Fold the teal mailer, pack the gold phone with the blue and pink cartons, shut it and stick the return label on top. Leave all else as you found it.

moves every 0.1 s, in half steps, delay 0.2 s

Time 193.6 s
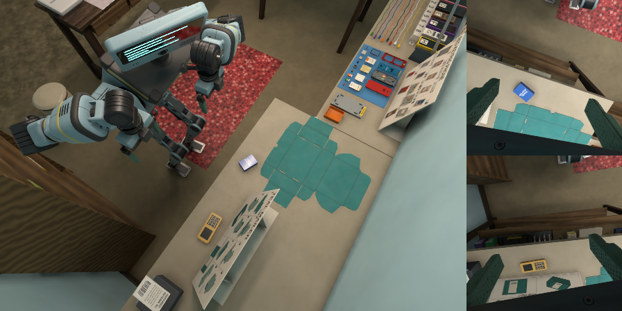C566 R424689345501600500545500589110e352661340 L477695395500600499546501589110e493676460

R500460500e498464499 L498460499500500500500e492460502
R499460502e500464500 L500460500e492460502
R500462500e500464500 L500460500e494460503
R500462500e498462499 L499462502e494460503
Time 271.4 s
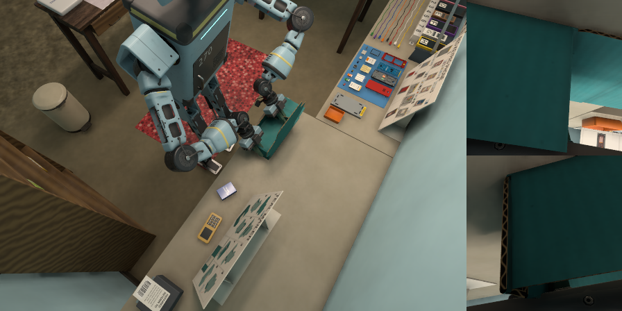C566 R528775374552577462559500581009e447712342 L557777418556573460560499580003e565695491

R503496500497500494495 L503516503503500497500
hold
hold
R504508499
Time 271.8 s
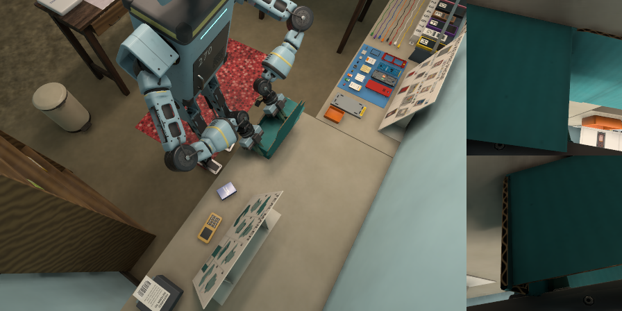C566 R528774374552576461559501581009e448712342 L557777418556572459560499580003e565695492

R504514499
R501518499497500494500
R503520497493500493500e502510509
R503524497492500491500
R503528497491500490500
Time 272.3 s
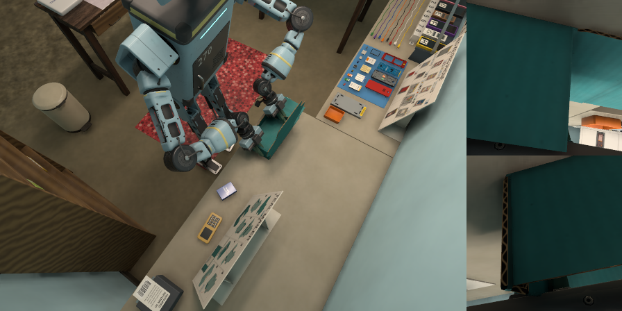C566 R528775374553576462559499581009e447712342 L557777418556572460559499580003e565695491

R501528499
R501528499
hold
hold
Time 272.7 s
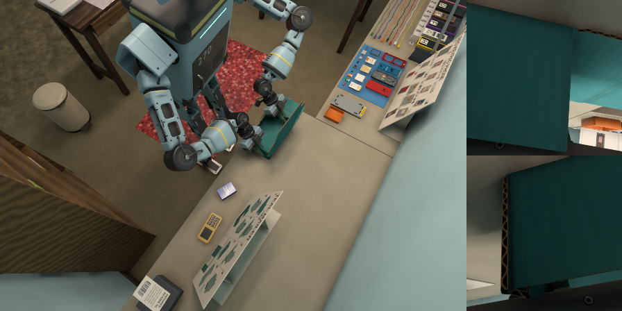C566 R529775373553576462559499581009e448712342 L557777418556573460559499580003e565695491

R501532499490502492510
R501534499489502494505
R500534497486502496500
R500532497483502499500
hold
